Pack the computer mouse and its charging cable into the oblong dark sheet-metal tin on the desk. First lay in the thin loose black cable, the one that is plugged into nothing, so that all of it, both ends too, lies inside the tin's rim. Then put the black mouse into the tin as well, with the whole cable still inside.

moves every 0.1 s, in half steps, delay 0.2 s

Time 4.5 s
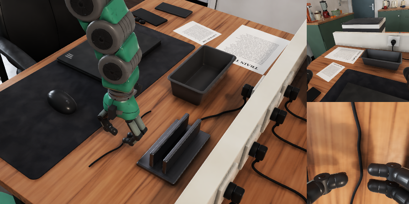C540 R491667408500600500588500452024t500479630i512520631m488520631e454548421 L460599523597522487484516403126t500575645i512426647m488426647e360530528

R504506499
R506508500
R507508502
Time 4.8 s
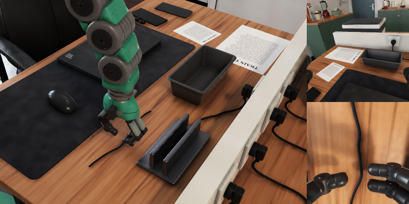C540 R491668408500600500588500452024t500479630i512520631m488520631e454549420 L460599523597522487484516403126t500575645i512426647m488426647e360530528

R507510502
R504510501
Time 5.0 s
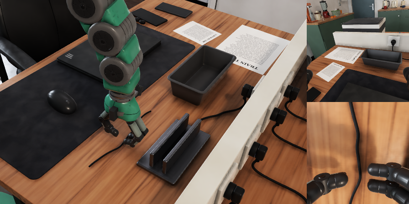C540 R492669408500600500588500452024t500479630i512520631m488520631e455549420 L460599523597522487484516403126t500575645i512426647m488426647e360530528

R504510501
R504510501
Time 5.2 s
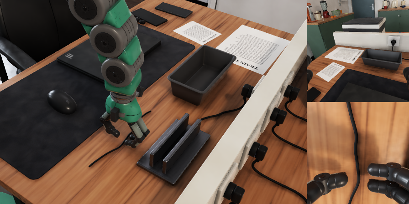C540 R493670408500600500588500452024t500479630i512520631m488520631e456550420 L460599523597522487484516403126t500575645i512426647m488426647e360530528

R503512500
R501510501
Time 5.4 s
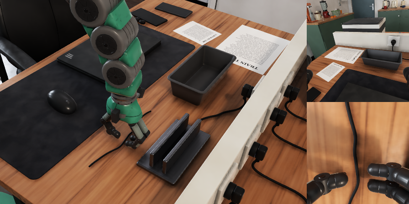C540 R493671409500600500588500452024t500479630i512520631m488520631e457551420 L460599523597522487484516403126t500575645i512426647m488426647e360530528

R501510501
R500510500
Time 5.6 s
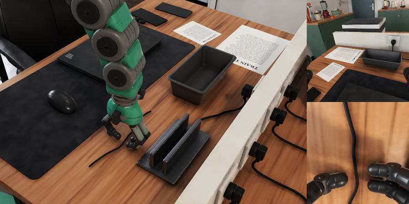C540 R493672409500600500588500452024t500479630i512520631m488520631e457552420 L460599523597522487484516403126t500575645i512426647m488426647e360530528

R500510500
R500500500
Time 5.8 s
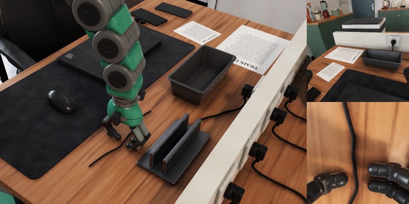C540 R493673409500600500588500452023t500479630i512520630m488519630e458553420 L460599523597522487484516403126t500575645i512426647m488426647e360530528

hold
hold
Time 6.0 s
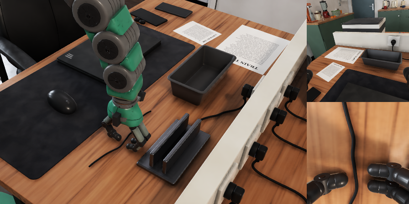C540 R493673409500600500588500452023t500479629i512520630m488520630e458553420 L460599523597522487484516403126t500575645i512426647m488426647e360530528

hold
hold
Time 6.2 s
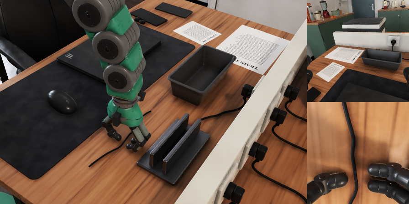C540 R493673409500600500588500452023t500479630i512520631m488520631e458553420 L460599523597522487484516403126t500575645i512426647m488426647e360530528

hold
Rt500503500i500497500m500497500
Rt500506500i500495500m500495500
R500502500i500495500
R500504500i500495500m500495500
R500506500t500503500i500495500m500495500
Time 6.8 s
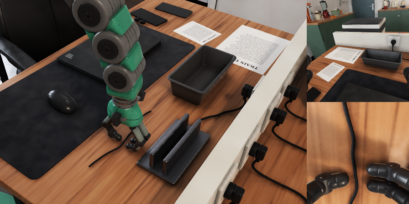C540 R493673409500600500588500452017t500483630i512517631m488517631e458553420 L460599523597522487484516403126t500575645i512426647m488426647e360530528

Ri500495500m500495500
Rt500503500i500495500m500496500
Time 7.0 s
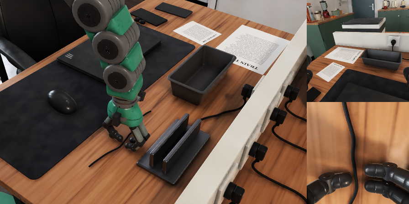C540 R493673409500600500588500452012t500485629i512514630m488514630e458553420 L460599523597522487484516403126t500575645i512426647m488426647e360530528

R500504500t500503501i500496501m500496501
Rt500503501i500496501m500496501
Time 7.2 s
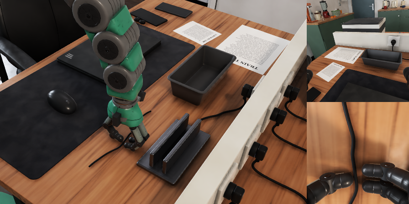C540 R493673409500600500588500452008t500486629i512511630m488511630e458553420 L460599523597522487484516403126t500575645i512426647m488426647e360530528

Rt500503501i500496501m500496501
Rt500504500i500495500m500495500
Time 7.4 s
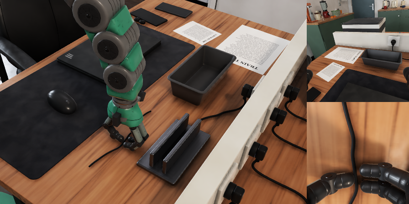C540 R493673409500600500588500452004t500488629i512509630m488509630e458553420 L460599523597522487484516403126t500575645i512426647m488426647e360530528

Rt500504500i500495500m500495500
R497504500t500504500i500495500m500495500
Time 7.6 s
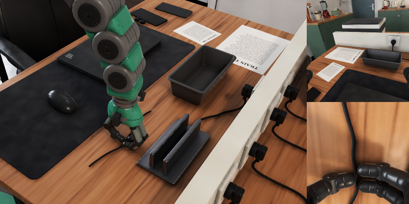C540 R493673409500600500588500452000t500490629i512507630m488507630e458553420 L460599523597522487484516403126t500575645i512426647m488426647e360530528

Rt500499500i500495500m500495500
Rt500503498i500497498m500497498
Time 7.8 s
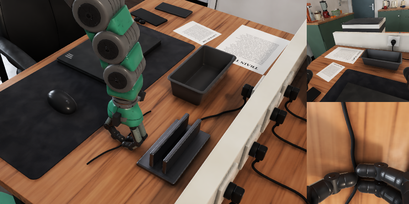C540 R493673409500600500588500452000t500491630i512505631m488505631e458552420 L460599523597522487484516403126t500575645i512426647m488426647e360530528

Rt500509494i500493495m500493495
R500504500t500515490i500489492m500490492
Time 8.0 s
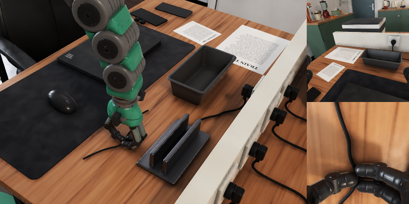C540 R493673409500600500588500452000t500490630i512504631m488504631e458552420 L460599523597522487484516403126t500575645i512426647m488426647e360530528

Rt500515489i500488492m500489492
Rm500489493
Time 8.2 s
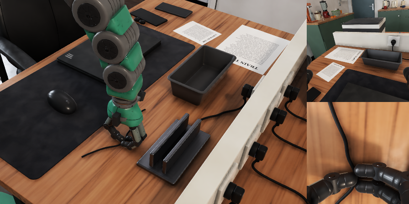C540 R493673409500600500588500452000t500491629i512504630m488503630e458553420 L460599523597522487484516403126t500575645i512426647m488426647e360530528

Rt500514490i500489493
hold
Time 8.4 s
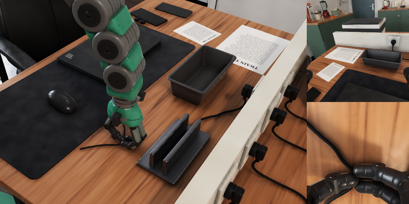C540 R493673409500600500588500452000t500492629i512503630m488503630e458553420 L460599523597522487484516403126t500575645i512426647m488426647e360530528

hold
R500492500
R500482500
R500468500t500515490
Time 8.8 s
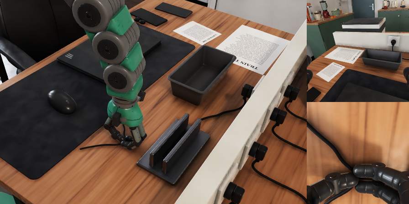C540 R493673409500600500588500452000t500492629i512503630m488503630e458552420 L460599523597522487484516403126t500575645i512426647m488426647e360530528

R500456500
R500446500m500488492
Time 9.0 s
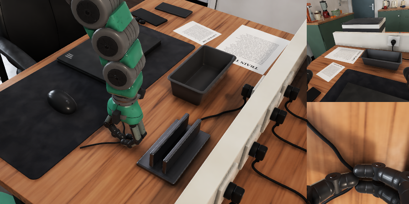C540 R493670409500600500588500452000t500492629i512503630m488503630e456550420 L460599523597522487484516403126t500575645i512426647m488426647e360530528

R500444500t500515489
R500452500i500488493
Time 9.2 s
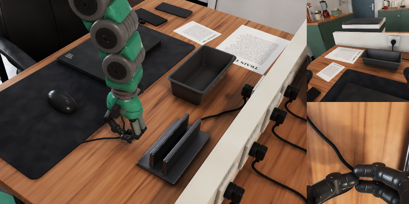C540 R493664409500600500588500452000t500493630i512503630m488503631e453546420 L460599523597522487484516403126t500575645i512426647m488426647e360530528

R501466501
R501484499
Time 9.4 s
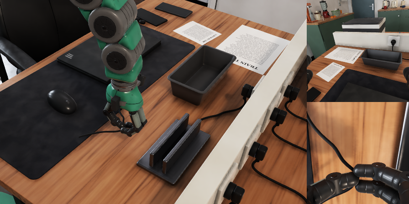C540 R493658409500600500588500452000t500493630i512503630m488503631e451543420 L460599523597522487483516403126t500575645i512426647m488426647e360530528

Ri500488492m500487492
hold
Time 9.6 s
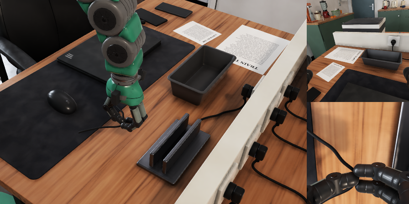C540 R493656409500600500588500452000t500493630i512503630m488503631e450541420 L460599523597522487484516403126t500575645i512426647m488426647e360530528

hold
hold
